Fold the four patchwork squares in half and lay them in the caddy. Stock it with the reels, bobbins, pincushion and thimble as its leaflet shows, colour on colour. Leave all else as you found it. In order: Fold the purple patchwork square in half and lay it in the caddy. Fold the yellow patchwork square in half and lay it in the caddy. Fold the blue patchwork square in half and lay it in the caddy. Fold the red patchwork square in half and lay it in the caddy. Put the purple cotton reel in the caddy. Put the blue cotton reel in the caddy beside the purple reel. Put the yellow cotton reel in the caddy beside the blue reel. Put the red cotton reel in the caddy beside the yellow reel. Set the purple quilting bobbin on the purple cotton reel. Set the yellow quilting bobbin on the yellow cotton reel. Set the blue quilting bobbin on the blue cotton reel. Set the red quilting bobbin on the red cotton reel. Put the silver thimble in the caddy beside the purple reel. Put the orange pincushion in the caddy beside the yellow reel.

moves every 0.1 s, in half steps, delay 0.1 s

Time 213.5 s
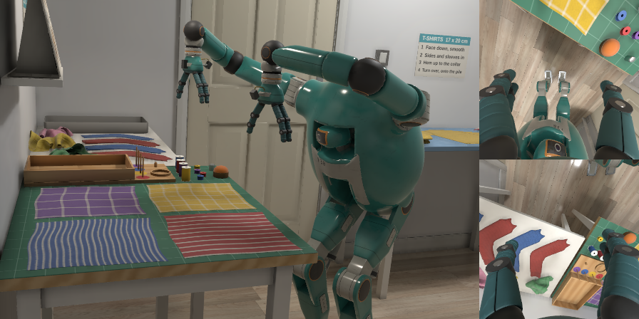C513 R463545714500600500568500427126t500425646i512574647m488574647e500514773 L529559624501600500430501572126t500575645i512426647m488426647e586511578

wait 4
R500502500
hold
R503502499
R503504499498500499500
hold
R501504498e497510501
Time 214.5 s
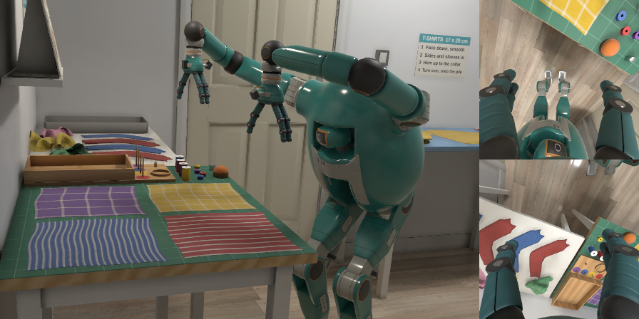C513 R464546714500600499568499427126t500425646i512574647m488574647e500514774 L529559624501600500430501572126t500575645i512426647m488426647e586511578

R501506498e496512500
R502506496498500499500e497508501
R504506497e500508504
R504508497498500499500
R502508496498500499500
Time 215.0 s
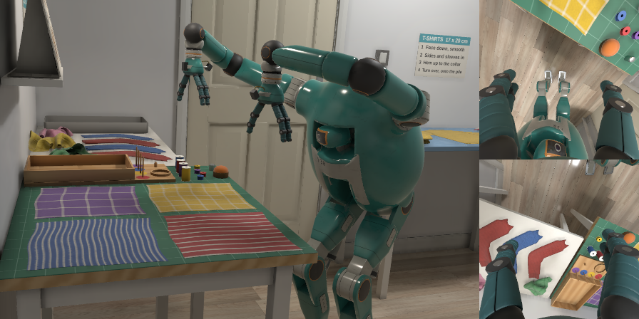C513 R464547713501600498568498427126t500425646i512574647m488574647e499517774 L529559624501600500430501572126t500575645i512426647m488426647e586511578

R502508496498500499500e500510504
R503508495496500498500e496516503
R504508493e496512500
R505510491498498499500e496512500
R506512489496498498500e496512500
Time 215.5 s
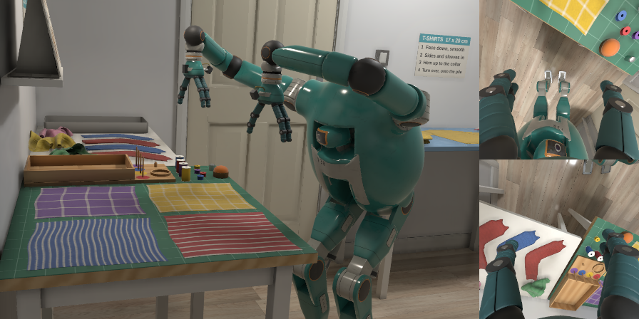C513 R465550712502600496568495427126t500425646i512574647m488574647e498519774 L529559624501600499430501572126t500575645i512426647m488426647e586511578

R504512488e497510501
R504510488496498498500e493514496
R505510487496498498500e493514496
R506512485497498496500e493512496
R507512483497498496500e492510494
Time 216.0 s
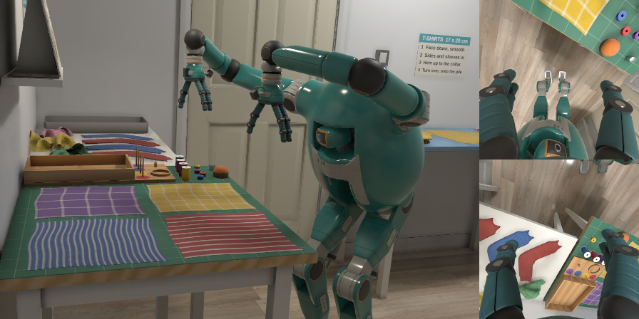C513 R466553708504600493570492429126t500425646i512574647m488574647e496523773 L529559624501600499430501572126t500575645i512426647m488426647e586511578

R507510481496496498500e492512494
R507512481496496498500e490516493
R507510479497496496500e489510490
R508510475497496496500e489508487
R509510473496496498500e489512490
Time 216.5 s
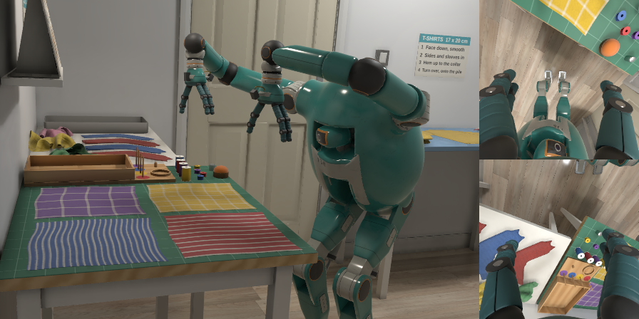C513 R469556703507599490572488431126t500425646i512574647m488574647e494526770 L529559625501600499430501572126t500575645i512426647m488426647e586511578

R509508473496494498500e487512486
R509506473497494496500e486508484
R512506472497494496500e487504482
R512506472498494499500e487506482
R513504471498492499500e487504482
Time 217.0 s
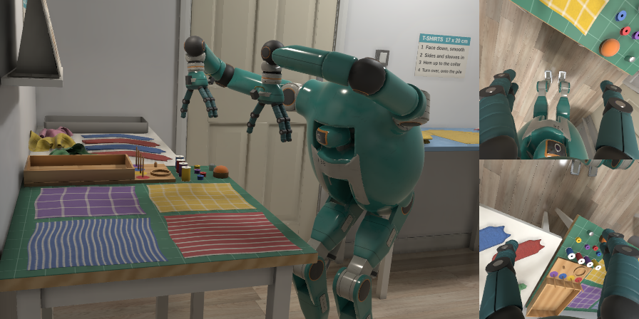C513 R471558696510599488575485435126t500425646i512574647m488574647e491527767 L529559624501600499430501572126t500575645i512426647m488426647e586511578

R513502471498492499500e488498480
R513500471498494499500
R515498472500494500500e487498477
R515498472500492500500e489492478
R515498472500492500500e489492478
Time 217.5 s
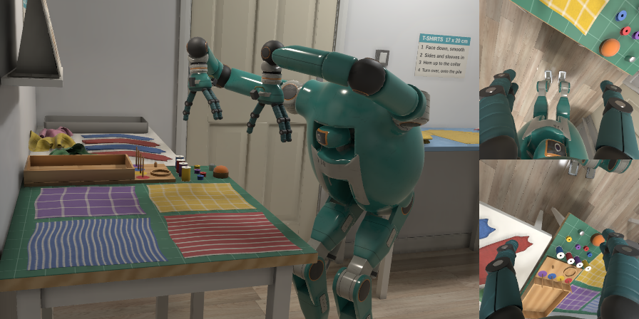C513 R476558687511599489579484441126t500425646i512574647m488574647e487527760 L529559624501600499430501572126t500575645i512426647m488426647e586512578

R516496474500492500500e491490479
R517494477502494501500e492486480
R516494479502494501500e492488480
R516492479501494503500e493488483
R515494481501494503500e495486484
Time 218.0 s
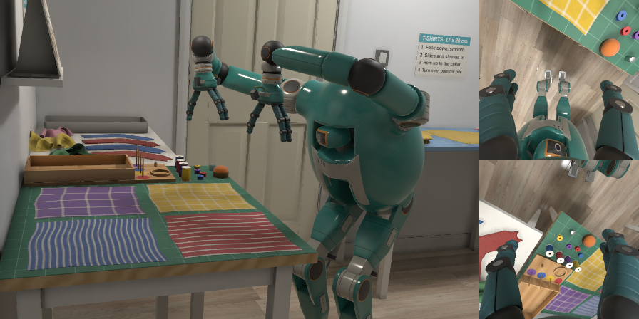C513 R480557680511599491583486447126t500425646i512574647m488574647e485524754 L529559624501600499430501572126t500575645i512426647m488426647e586511578

R514494482501494503500e497478480
R514492482504494502500e497480485
R514490487503494504500e498480483
R513492489503496504500e498482486
R512492490503496504500e500482491
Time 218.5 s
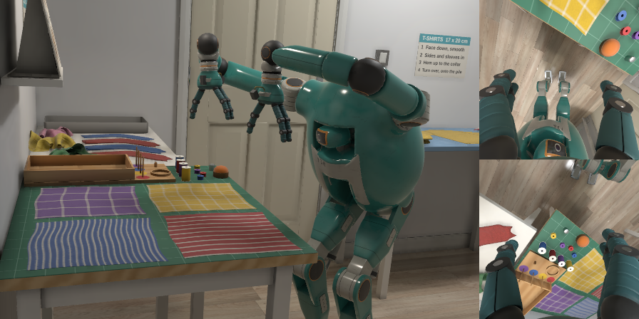C513 R484555676508599494587490451126t500425646i512574647m488574647e484519750 L529559624501600500430501572126t500575645i512426647m488426647e586511578

R512490490503496504500e500482491
R511490492503496504500e500484491
R511492492e502482492
R510494494503498504500e502482492
R507492495503498504500e502484492
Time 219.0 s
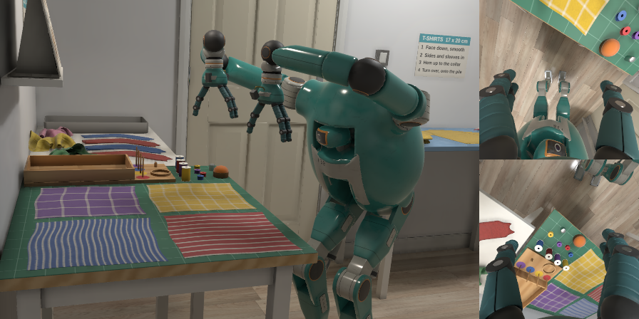C513 R487553673506600496588493454126t500425646i512574647m488574647e484515748 L529559624501600499430501572126t500575645i512426647m488426647e586511578

R506492497501498503500e504484493
R505492498501498503500e504486497
R505494498503498504500e504484497
R505496498e503486495
R505494498501500503500e504488497
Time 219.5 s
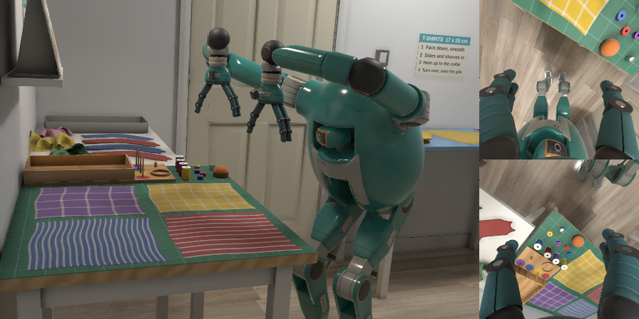C513 R489551673502600499589497455126t500425646i512574647m488574647e485510746 L529559625501600499430501572126t500575645i512426647m488426647e586511578

R504496500501500503500
R504496502
R502496501502500501500
Re503492499
R501498498
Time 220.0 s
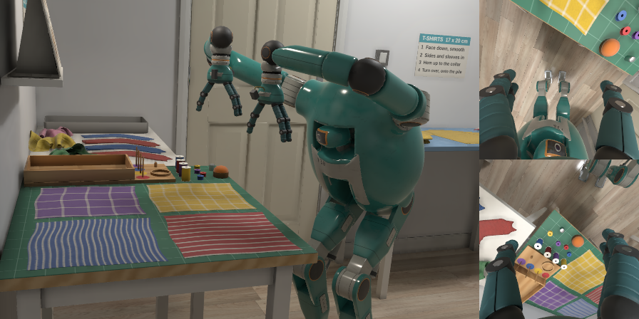C513 R490550673501600500590499455126t500425646i512574647m488574647e485508746 L529559624501600500430501572126t500575645i512426647m488426647e586511578

hold
hold
hold
B502501497
B508504488
B516507477
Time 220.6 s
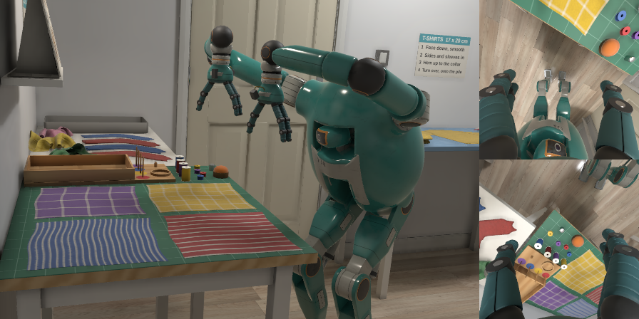C513 R490549673500600500589500455126t500425646i512574647m488574647e486507746 L528559625501600499431501572126t500575645i512426647m488426647e584511577

B524510466
B531513455
B538516446
B543518439
B547519432
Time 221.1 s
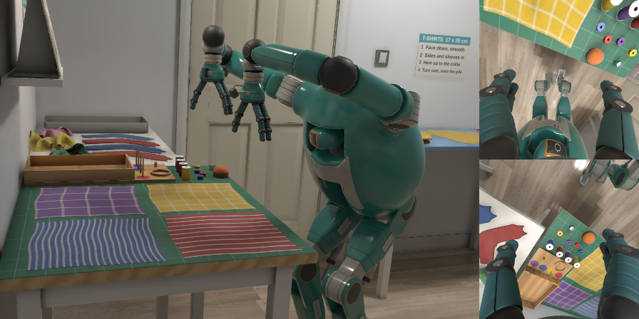C513 R480549678500600500581500441126t500425646i512574647m488574647e489507751 L511559624500600499444501583126t500575645i512426647m488426647e555511567

B550519427
B553520425
B553520424
B553520424
B551520427
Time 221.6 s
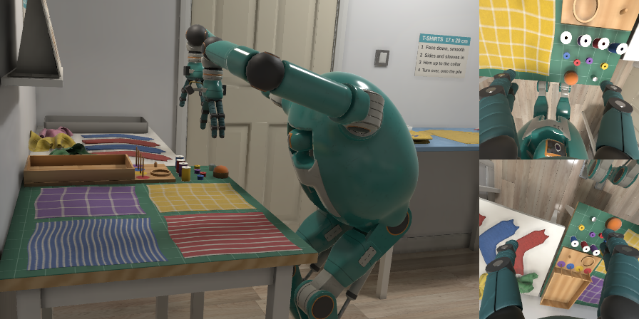C513 R466549689500600500561500420126t500425646i512574647m488574647e495507758 L480559629500600499469501595126t500575645i512426647m488426647e505511562

R501500503 B548519432
B544517437
B538515444
B532513453
B525511463
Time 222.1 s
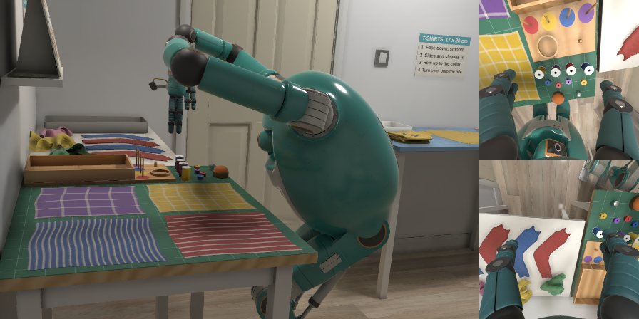C513 R456549703500600500540499408126t500425646i512574647m488574647e501507762 L455560641500600499493501600126t500575645i512426647m488426647e466511569

B517508474
B510505485
hold
hold
hold
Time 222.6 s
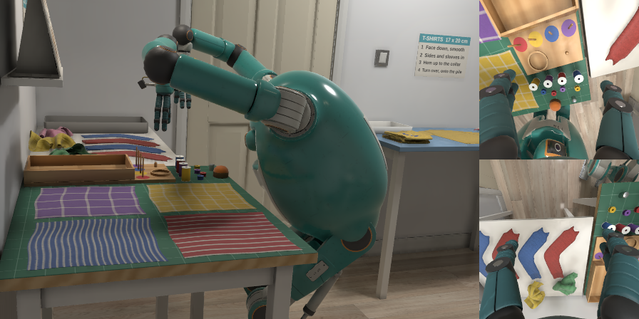C513 R454549707500600500533499406126t500425646i512574647m488574647e502507762 L449559645500600499500501600126t500575645i512426647m488426647e458511572

hold
hold
R499500488t500502500i500498500m500498500 L496500491t500497500i500503500m500503500
R500502478499500502500t500511500i500489500m500489500 L492500480501498503500t500489500i500511500m500511500
R499502463500500504500t500512500i500488500m500488500 L488500467502496505500t500488500i500512500m500512500
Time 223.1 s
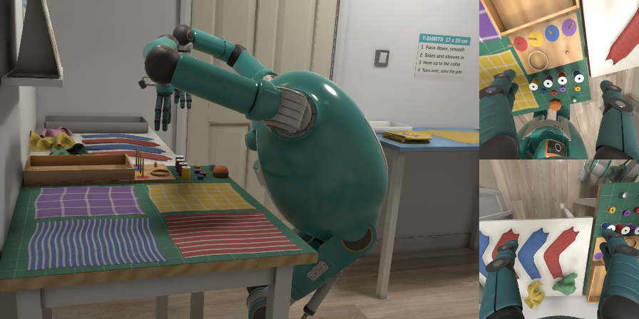C513 R455549705500600499533499406126t500427646i512572647m488572647e501507761 L449559644500600499500501600126t500573646i512428647m488428647e458512570

R498504452499500506500t500510499i500489499m500489499 L484502458501494507500t500490500i500511500m500511500
R497504440497500505500t500507499i500490499m500490499 L481502450500494509500t500492500i500511500m500511500
R497506433497500505500t500506500i500489500m500489500 L478502443500494509500t500494500i500511500m500511500
R496506430498500508500t500506500i500488500m500488500 L476502442501494507500t500494500i500511500m500511500
R496506430498500508500t500506500i500488500m500488500e464482465 L477504445499494506500t500494500i500511500m500511500
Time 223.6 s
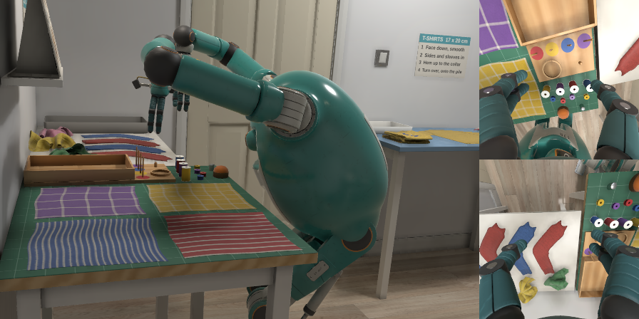C513 R454551690495600498533500406094t500442646i512553647m488553647e491505754 L443560630492600500494500600093t500558646i512447647m488447647e461512556

R497508433497502505500t500508500i500488500m500488500 L477504445498494508500t500493500i500511500m500511500
R497510433497502505500t500508500i500488500m500488500 L477504445498494508500t500492500i500511500m500511500
R495510432496500507500t500509500i500489500m500489500 L476504447500494509500t500492500i500512500m500512500
R492508433496500507500t500509500i500495500m500495500 L477504449500494509500t500491500i500505500m500505500
R492508433497500505500t500509500i500496500m500496500 L478504450498494508500t500491500i500505500m500505500
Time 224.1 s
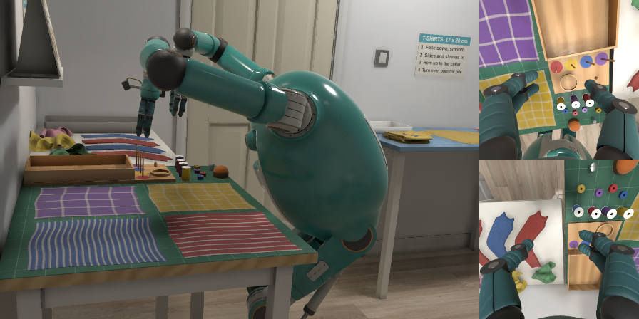C513 R453553670488599496532500405065t500453646i512536647m488536647e481502743 L437561615485599499489500599066t500547646i512463647m488463647e465514543

R493510431499500506500t500509500 L476506451499494506500t500491500e519500463
R493512431499500506500t500502500i500497500m500497500e467488447 L476506451499494506500t500500499i500502499m500502499e520498465
R492512433497500505500t500509499i500491499m500491499 L477506454499494506500t500494499i500507499m500507499
R491510435496500507500t500501500i500499500m500499500 L477508454499494506500t500496500i500501500m500501500
R491512435496500507500t500509499i500495499m500495499 L476508456499494506500t500495500
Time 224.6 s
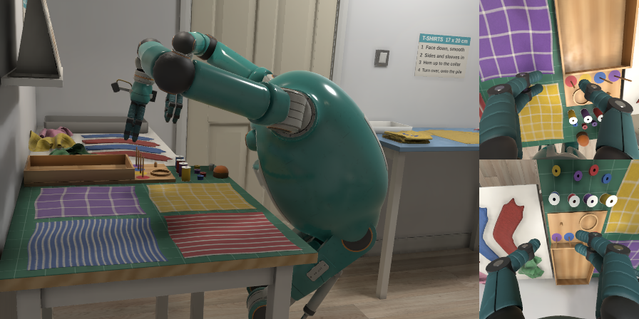C513 R451556651483598495532500405048t500464645i512530646m488530646e471500727 L431562602479598497483500599052t500538645i512469646m488469646e471514533

R492512433497500505500t500501500i500504500m500504500 L475506458499494506500
R491512435497500505500e479494437 L476506460499494506500
R490512434498500508500 L476508460499496506500
R490512434 L477508461497496505500
R490512434497500505500 L477510461497494505500
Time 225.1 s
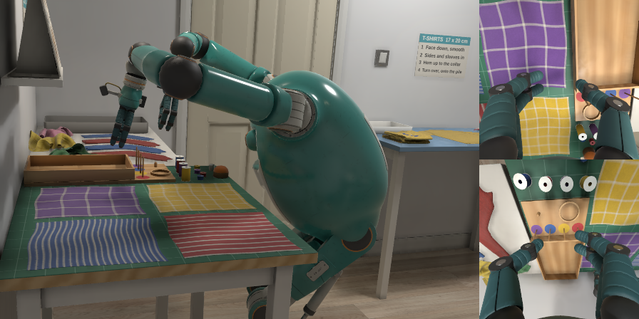C513 R449559633477597493532501405049t500466645i512533646m488533646e465500710 L424564590474596494478500598050t500535645i512468647m488468647e475516527

R488512433496500507500 L476510465499494506500
R490514432496500507500 L476512465497496505500
R489514431495500506500e493504440 L477514466497496505500
R486514432495498506500e497502442 L477516466497494505500
R488514433496498507500 L476516467497494505500
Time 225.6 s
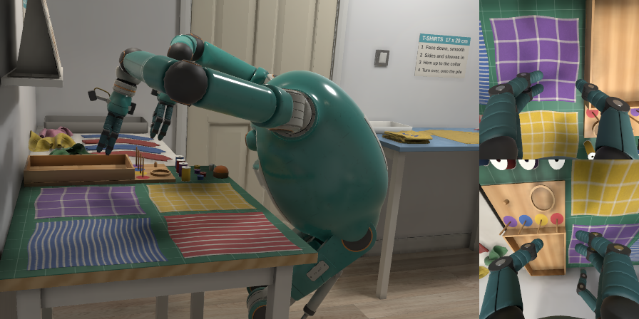C513 R446563614472596490532499405049t500466645i512533646m488533646e463501693 L417568579469595491473501596050t500535645i512468647m488468647e478518523

R487516434495500506500 L475518469495496504500
R485518434495500506500 L476522467496496503500
R484520435495500504500 L477522470496496503500
R484522435495500504500 L476522472496496503500
R482522439495500504500 L475522474496496503500
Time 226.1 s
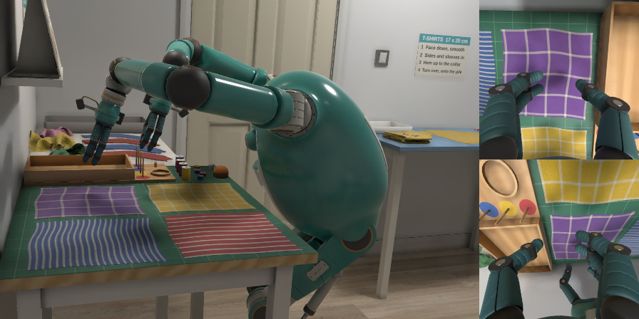C513 R442567597468594486532497405049t500466645i512533646m488533646e462505679 L412573571467594487470503595050t500535645i512468647m488468647e479521522

R483524442496500503500e509516448 L475522474496498503500
R481526445497500501500 L474522475
R480528447496500500500 L474524475497500501500
R478536450 L474526477e495502504
R479542453497500501500 L476528481498500499500e492504507
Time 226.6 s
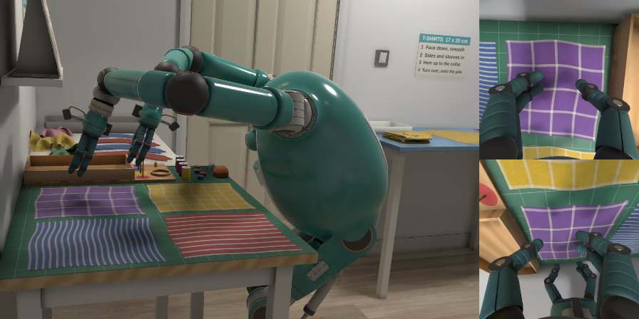C513 R437575579467593483532494405049t500466645i512533646m488533646e465514662 L404580563466593483468506595050t500535645i512468647m488468647e478523522

R481544459497500501500 L477524483498500499500
R481540467497500501500 L481524485498500499500
R486530475 L485518490
R490520484497500501500 L489512494497500501500
R495510493 L495506497
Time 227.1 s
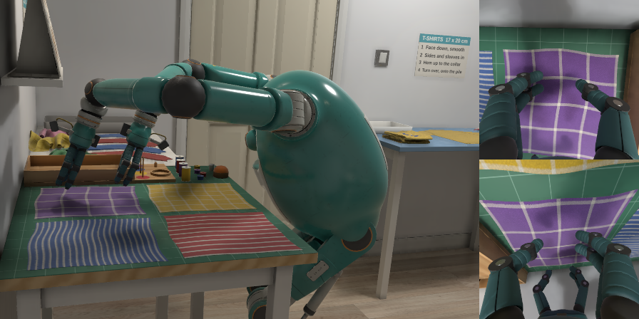C513 R432585570467593482532493405049t500466645i512533646m488533646e468523653 L399586559467593482468507594050t500535645i512468647m488468647e476526523

hold
hold
hold
hold
R502506496 L500506500
R503514495 L500514500
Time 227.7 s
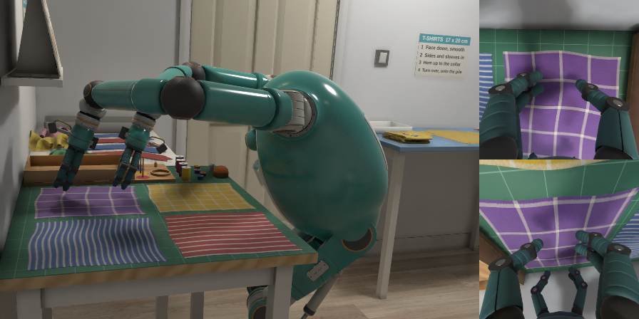C513 R432587569467592481532492406049t500466645i512533646m488533646e468523653 L398587559467592481468508594050t500535645i512468647m488468647e476526523

R502522496 L500522500
R500524500 L500524500
R500524500 L500524500
R500522500 L500520500
R500516500 L500516500
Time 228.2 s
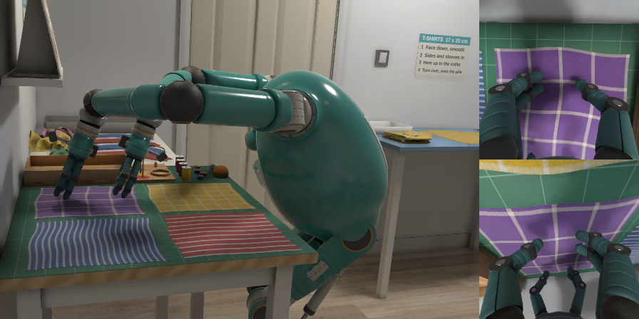C513 R432593569467592481532492406049t500466645i512533646m488533646e468527652 L398593559467592481468508594050t500535645i512468647m488468647e475529523

R500512500 L500512500
R500508500 L501510498
R500506500 L501506498
R500504500 L500504500
R500504500 L500504500
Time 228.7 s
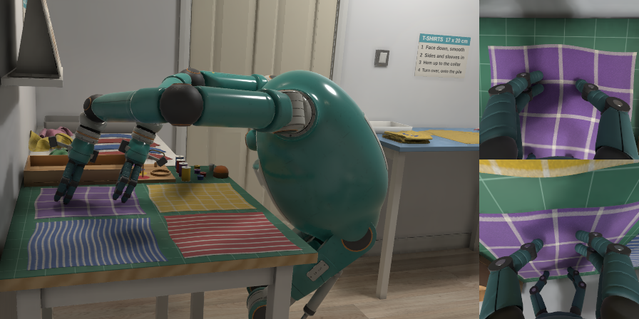C513 R432595569466592481532492406049t500466645i512533646m488533646e468528652 L398595559467592481468508594049t500534645i512468647m488468647e475530523

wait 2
Rt500504500i500496500m500496500 Lt500495500i500505500m500505500
R500504500
Rt500504500i500496500m500496500 L500506500i500505500m500505500
Rt500504500i500496500m500496500 Lt500495500i500505500m500506500
Rt500504500i500496500m500496500 Lt500495500i500505500
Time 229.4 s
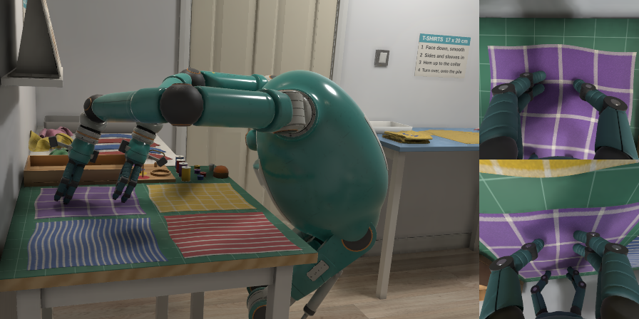C513 R432595569466592482532493405044t500468645i512529646m488529646e468528652 L398595559467592481468508594042t500530645i512473647m488469647e475530523

Rt500505500i500496500m500496500 Lt500495500i500505500
Ri500496500m500496500 L500506500t500495500i500505500m500506500
Rt500505500i500496500m500496500 Lt500495500i500505500
Rt500505500i500496500m500496500 Lt500495500i500505500m500506499
Rt500505500i500495500m500496500 Lt500495500i500505500m500506499
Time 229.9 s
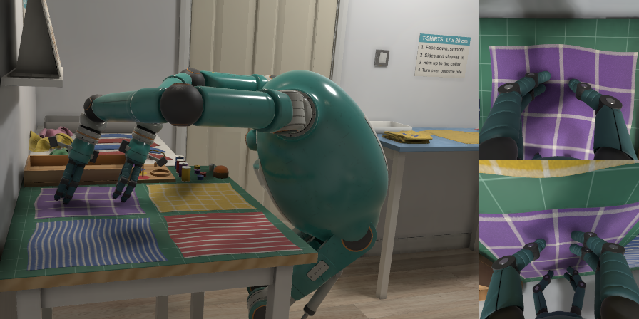C513 R432595569466592481532493406036t500471646i512526646m488523646e468528652 L399595559467592480468509594031t500523645i512480647m488470647e475530523

Rt500505500m500496500 Lt500495500i500505500m500507499
Rt500505500i500495500m500496501 Lt500495500i500505500m500506500
R499506502501500498500t500505500i500495500m500496501 Lt500495500i500505500
Rt500505500i500495500m500496500 Lt500495500i500505500
Rt500505500i500494500m500494500 Lt500495500i500505500m500507499
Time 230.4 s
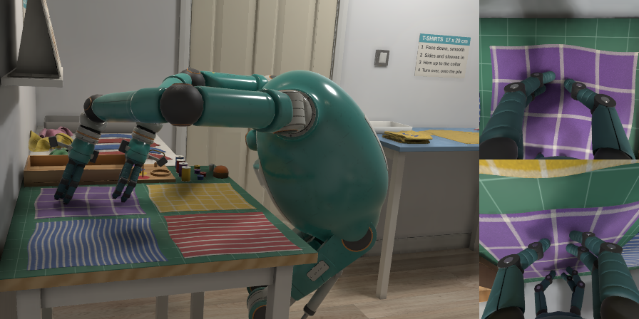C513 R432595568467592481532492406024t500479646i512523647m488517647e468528652 L399595558467592480468509594018t500515645i512488647m488471647e475530523

Rt500505500m500494500 Lt500495500i500506500
R498506504t500505500i500494500m500495500 Lt500495500i500506500
Rt500505500i500493499m500494500 Lt500495500i500506500
Rt500505500m500494500 Lt500495500i500506499
Rt500505500i500492499m500494500 Lt500495500i500506499m500502499
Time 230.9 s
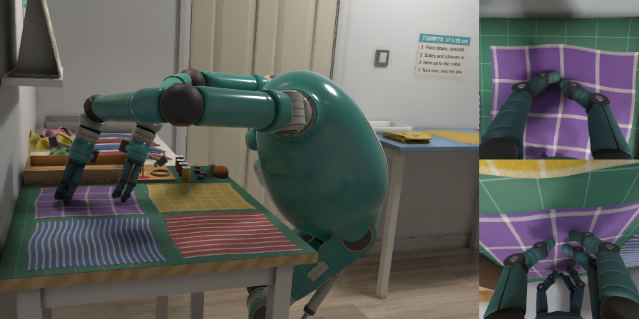C513 R432595568467592480532491406012t500486646i512523648m488509647e467528652 L399595558467592480468509594007t500507646i512496647m488471647e475530523

Rt500505500m500495500 Lt500495500i500504500
Rt500505500 Lt500498499i500501499
Rt500505500i500492499 Lt500490495i500508496m500511498
Rt500504500 Lt500482489i500516491m500519495
Ri500494499 Lt500476485i500521489m500524493
